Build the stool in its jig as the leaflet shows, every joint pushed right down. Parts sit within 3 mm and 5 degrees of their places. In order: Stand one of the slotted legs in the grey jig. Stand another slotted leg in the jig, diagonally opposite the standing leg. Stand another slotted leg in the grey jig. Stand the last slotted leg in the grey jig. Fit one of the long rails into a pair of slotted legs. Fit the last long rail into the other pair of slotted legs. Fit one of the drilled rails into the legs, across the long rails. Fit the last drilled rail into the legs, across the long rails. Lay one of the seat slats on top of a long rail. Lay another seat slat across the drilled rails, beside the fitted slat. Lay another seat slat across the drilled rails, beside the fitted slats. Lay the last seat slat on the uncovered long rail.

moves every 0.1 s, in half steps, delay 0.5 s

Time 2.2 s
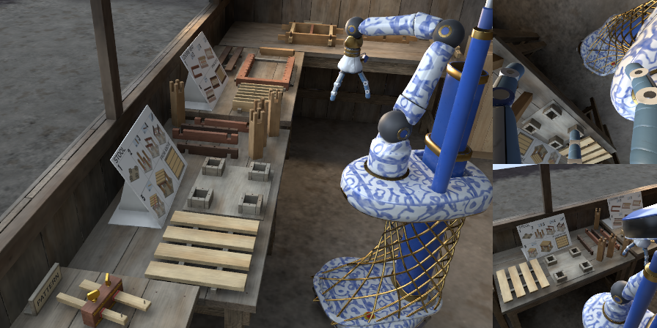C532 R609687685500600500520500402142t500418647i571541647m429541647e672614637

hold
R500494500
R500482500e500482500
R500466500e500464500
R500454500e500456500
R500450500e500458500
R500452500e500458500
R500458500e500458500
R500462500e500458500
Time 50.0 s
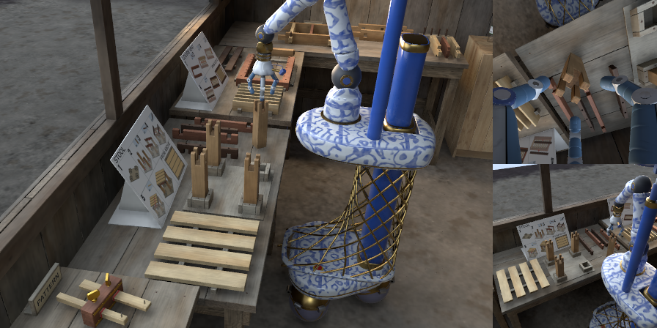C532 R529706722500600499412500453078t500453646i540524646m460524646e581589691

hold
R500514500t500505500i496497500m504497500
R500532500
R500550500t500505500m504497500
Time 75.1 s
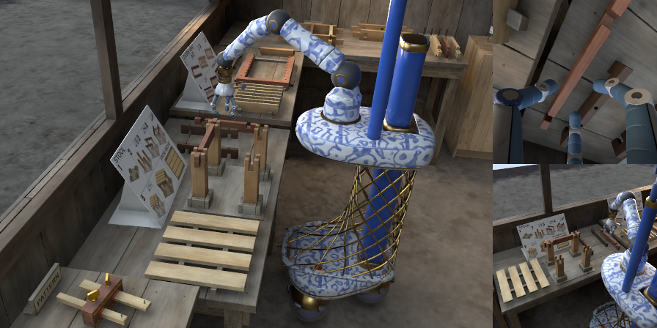C532 R489747759501600499482500402058t500463647i532519647m468519647e541633724

R502526499
R501540497t500505500i496498500m504497500
R501548497t500505500i496498500m505498500
R502542499t500505500i496498500m505498500
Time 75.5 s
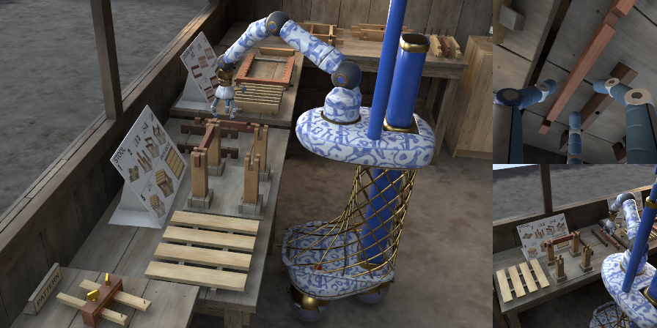C532 R489749759500600500483500402058t500463647i532519647m468519647e540634725

R500530500t500505500i496498500m505498500
R500514500t500501500i499499500m501499500
Rt500506498i493496498m507496498
Rt500501500i498499500m501499500
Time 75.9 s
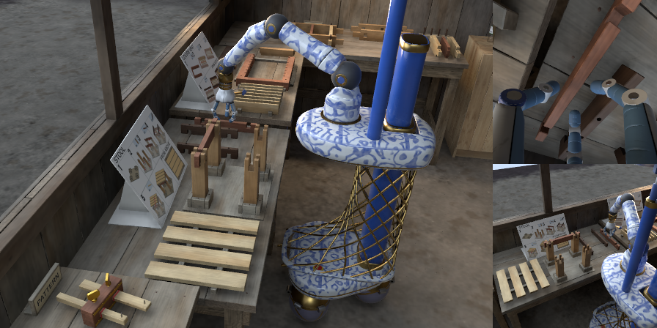C532 R489754759500600500482500402049t500468647i529516646m472516647e539637726

Rt500504499i495497499m505497499
R500500500t500511496i487493494m513492494
Rt500503501i498499501m503498501
Rt500497502i496498502m497502502
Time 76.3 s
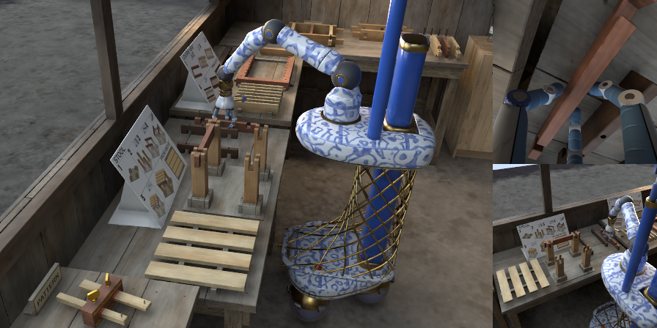C532 R489761758500600500482500402039t500473647i525514646m476514647e538642727

Rt500502499i499498500m501497499
Rt500513493i486490491m515490490
Rt500525487i474484481m529483481
Rt500525487
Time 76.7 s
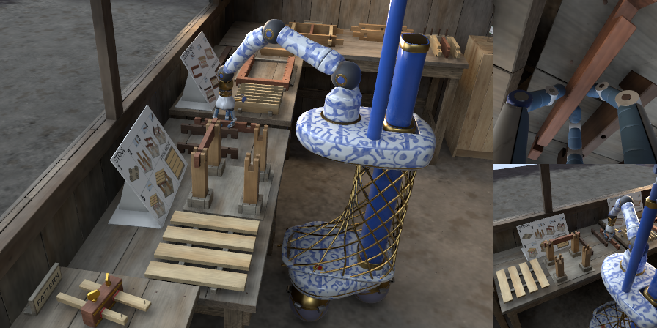C532 R489761758500600500482500402026t500479645i518511645m483510645e538642727

hold
Ri484486487
hold
hold
